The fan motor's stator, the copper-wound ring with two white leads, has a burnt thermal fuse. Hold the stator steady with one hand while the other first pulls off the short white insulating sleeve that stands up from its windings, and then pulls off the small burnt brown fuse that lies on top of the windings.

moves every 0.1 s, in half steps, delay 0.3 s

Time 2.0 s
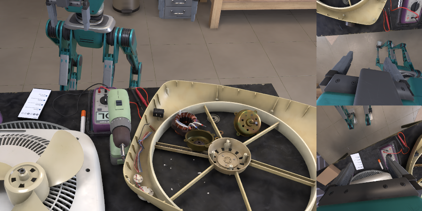C543 R437649503500600500599500485094e370608528 L522648521500600500401500515094e561607582

hold
R500504500 L500504500
R500514500e500516500 L500514500e500516500
R500530500e500530500 L500530500e500532500
R500542500e500540500 L500542500e500540500
R500550500e498546499 L500550500e499540502
R500550500e500546500 L500550500e499540502
R500546500e500544500 L500546500e500542500
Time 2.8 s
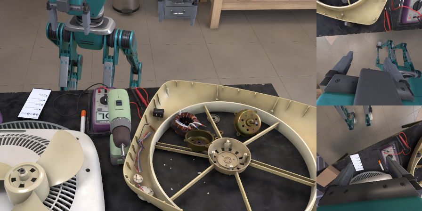C543 R437656503500600500599500485094e369614528 L522654521500600500401500515094e561612582

R500540500e500542500 L500540500e500542500
R500540500e500542500 L500540500e500542500
R500542500e500542500 L500540500e500542500
R500540500e500540500 L500540500e500542500
R500540500e500540500 L500540500e500542500
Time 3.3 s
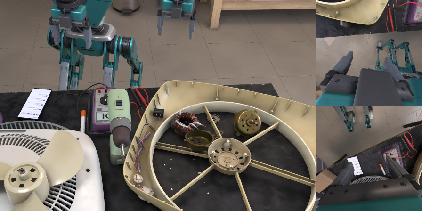C543 R437669503500600500599500485094e369626528 L522667521500600500401500515094e561624582

R500538500e500540500 L500538500e500542500
R500530500e502536501 L500528500e501542498
R500514500e502520501 L500516500e501528498
hold
L500500500
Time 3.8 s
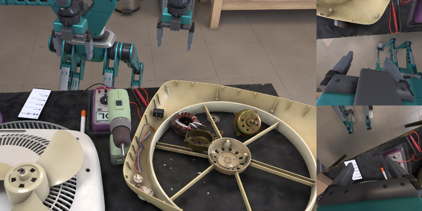C543 R437679503500600500599500485094e369637528 L522677521500600500401500515094e561636582

hold
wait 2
L501500498
L503500488498498504500e502510495
L507502475495492507500e506528487
L509504460493488510500e508542477
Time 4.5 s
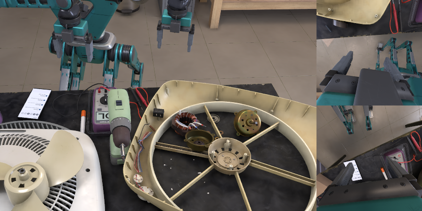C543 R437679503500600500599500485094e370638528 L522678521500600500401500515094e561637582

L509504445492486514500e508556466
L508506432491484516500e505564454
L504508423493484516500
L495508417494486515500e489562427
L485508417494488513500e481550424
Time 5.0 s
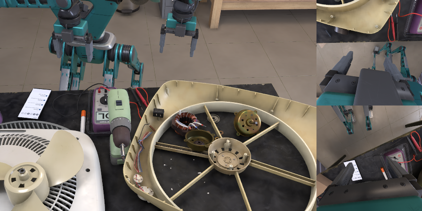C543 R437679503500600500599500485094e370638528 L524679510491599494401491506094e562649574

L477504418496488509500e473536422
L472498424500490504500e469520423
L469496436499494502500
L473494448498496499500
L479494464
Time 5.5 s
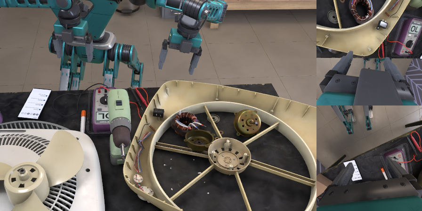C543 R437679503500600500599500485094e370638528 L521680488480597488402479494094e556662552

L487496479500498500500
L494498493
hold
hold
hold
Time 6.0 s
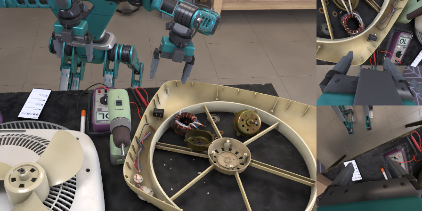C543 R437679503500600500599500485094e370638528 L515679477480597488403479491094e550663542

R505494498504506495460 L503500497500498500460e502490501
R514486493508514488460 L504498491503494499460e499488497
R527476488514526478460 L507498484505488498460e491486485
R536468483523536469460 L510498478508482497500e488486482
R545466478526544461460 L512500473510480498500e486482478
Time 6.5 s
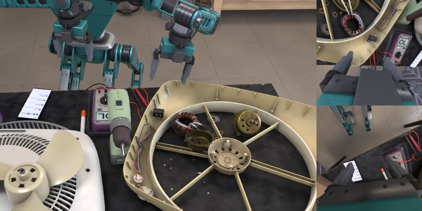C543 R439678502504600503598496480084e370638528 L515678476481597488403479489094e550662542

R548466475528548458460 L514500469511478496500e483478475
R549468474528550456460 L514504469511478496460e481480474
R548474471528550456468 L514508469511478496460
R548482471529550458500 L514514469509478495467
R549486469530550457500 L511518470509478495500
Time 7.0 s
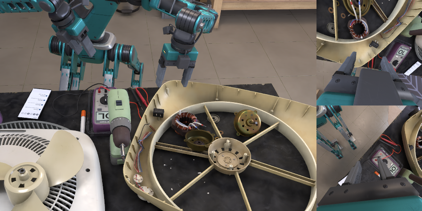C543 R451669496544588516575474439039e369644527 L519679469485599494406484468066e546657536

R547492468528550456500 L513520471511478496500
R546498466528548458500 L514522469511476496500
R544504465528548458500 L512526468510476498500
R542510464528550458500 L511530470508478497500
R539516467527548459500 L510532472509480495500
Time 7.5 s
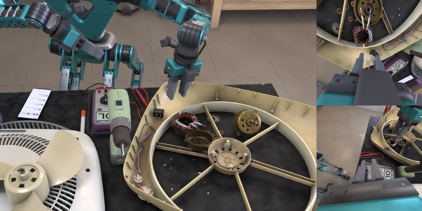C543 R464665488581558507526476406016e365657526 L522684460489599502415492448033e538656528

R533518469523542462500 L511530474508482497500
R523516477517530472500 L508524482505488498500
R515510487509518484500 L505516489503492497500
R507504494505508493500
hold
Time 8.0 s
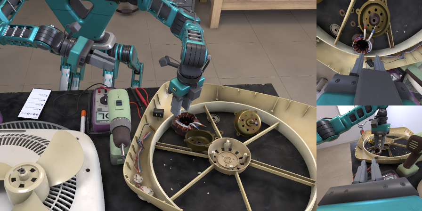C543 R474670479594529481481497402016e362670528 L525692453491599508426499433033e528655520

R500500500
hold
L500502500
L501510498
L503520499
L503534499
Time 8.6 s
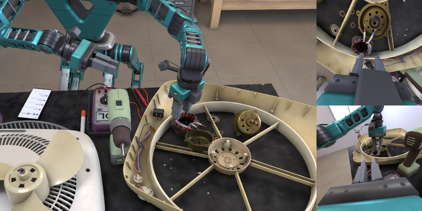C543 R475670478594526479478500402016e362671528 L525692453492599508427500432033e527655520

L503542497
L503540497500502500500
L503536499
L500534500
L500532500
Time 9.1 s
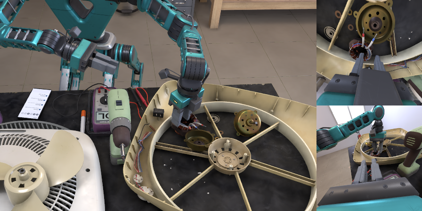C543 R475670478594526479478500402016e362671528 L526701452492599509426500432033e527659520

L500524500
L500516500
L500508500
hold
L500500500
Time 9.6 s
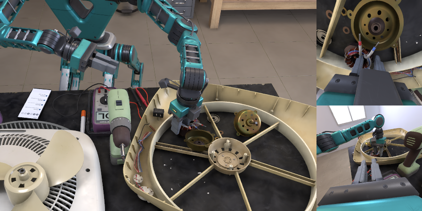C543 R475670478594526479478500402016e362671528 L526709452492599509426500432033e528663521

L500500500500500500467
hold
hold
hold
hold
hold
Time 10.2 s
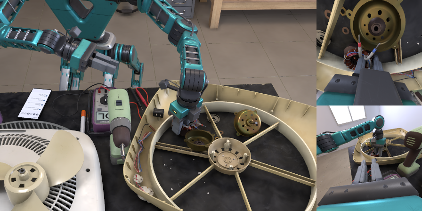C543 R475670478594526479478500402016e362671528 L526709452492599509426500432021e528663521

hold
hold
L514498508
L528494517
L530492520
L525490518
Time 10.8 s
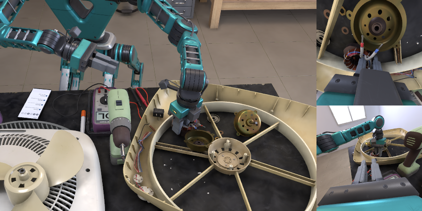C543 R475670478594526479478500402016e362671528 L528709453492599508426499432020e529663521

L511492509
L495494498
L480494491
L478490490
L485480494
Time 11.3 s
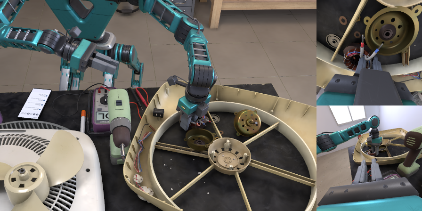C543 R475670478594526479478500402016e362671528 L532708456491599508426499432020e533663524

L496466498
L500464500e498476495
L500466500
L500456500
L495442502503498499500
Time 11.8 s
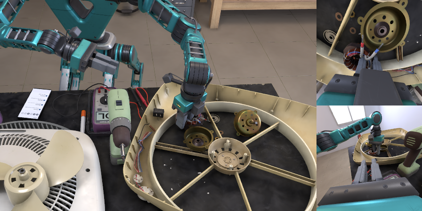C543 R475670478594526479478500402016e362671528 L529703454491599508426499433020e531660522

R504500500500504500500 L484440506501492498500
R513502499500510500500 L473446512501484498500
R523500502500516500500 L455458522500476500500
R528500501498522499500 L438468527500470500500
R531502505498522499500e506464496 L435478528502468501500e523494517
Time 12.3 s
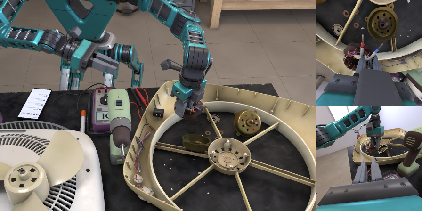C543 R477671478593527474473500404016e362669528 L524689456491599508433500426020e530655522

R531502505501520498500 L438480527502468501500e521480518
R530502502503524499500 L438480527502468501500e514480513
R530502500500526500500 L436482526500468500500e509484509
R525502498498522499500 L446486522500472500500e505488504
R516498498498514499500 L462486516502480501500
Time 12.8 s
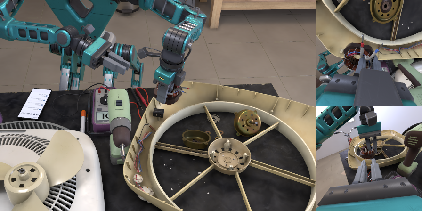C543 R485671479587526457456500410016e368666527 L508684463489599505455500411020e536653526

R508500501500508500500 L479492508502490501500
L492496503
R500498500
L500496500
hold
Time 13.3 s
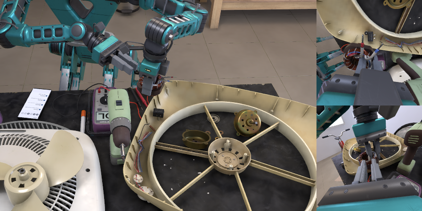C543 R489671479581526447445500416016e375673527 L500682466488599503470500405020e536652527

hold
R509500495503504499500
R520498489505506498500
R529498484507506499500
R528500482505504498500
R522502486
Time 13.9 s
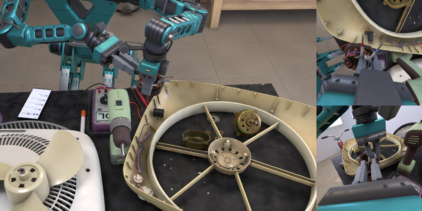C543 R491671478580526446443502418016e378673527 L500682466488599503470500405020e536652527

R515502491
R506500496
R503500499
hold
R500500500500500500484
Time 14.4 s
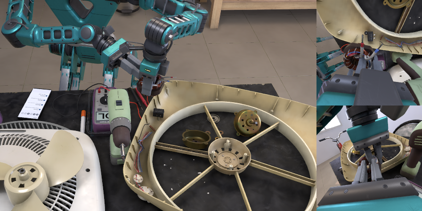C543 R496671474579527445442504419016e384672528 L500682466488599503470500405020e536652527

hold
hold
L500496500502498501500
hold
hold
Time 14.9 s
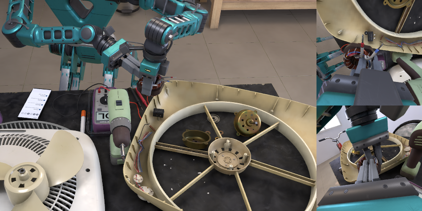C543 R496671474579527445442504419005e385672528 L500682466488599504470500405020e536652527

hold
R498494504
R498488504
R498478505 L500496500
R496470505
R495464507499500497500e493478495
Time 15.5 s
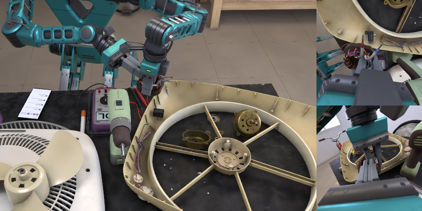C543 R496671474579527445441504419005e384671528 L499681466488599504470500405020e536652527

R495458507
R495454507
R492460508
R493472501
R495474502
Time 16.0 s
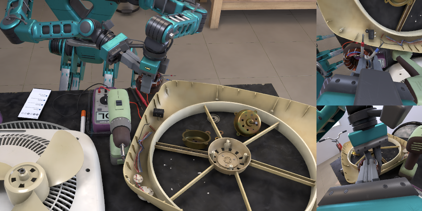C543 R495664475579527445441504419005e384667527 L500681466488599504470500404020e536652527

R497480501
R497486501
R497492501
hold
hold
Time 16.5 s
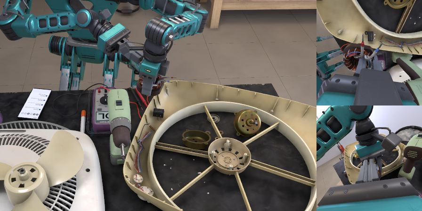C543 R494658475579527444441504419005e383664526 L500682466488599504470500404020e536652527

hold
R504502511501498503500
R508504526501496503500
R517516540500494504500
R524536550501490507500
R529558552503488508500
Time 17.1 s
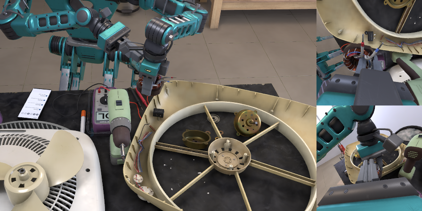C543 R495658479579528446443504418005e383663526 L500682466488599504470500404020e536652527

R533572550503488508500
R534580548503488508500e519528506
R534582548502486510500e516526507
R534582548502486510500e520528509
R533584545503488508500e521530512
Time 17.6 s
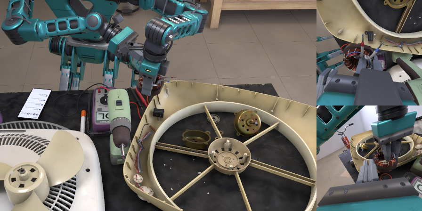C543 R503675491582535455451502413005e386670527 L500682466488599504470500404020e536652527

R535582535501490507500e527530514
R536582523499492506500e532530516
R533576510501494503500e532528516
R529564500
R519548497
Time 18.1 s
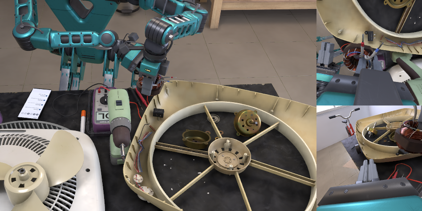C543 R512698502584542464461500408005e394678531 L500682466488599504470500404020e536652527

R510532498499500502500
R503518497
R500508500500500500510
R499502502500500500505
hold
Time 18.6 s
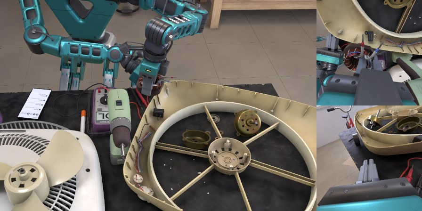C543 R517710501584542465462500408005e399683534 L500682466488599504470500404020e536652527

hold
hold
R500500500
hold
hold
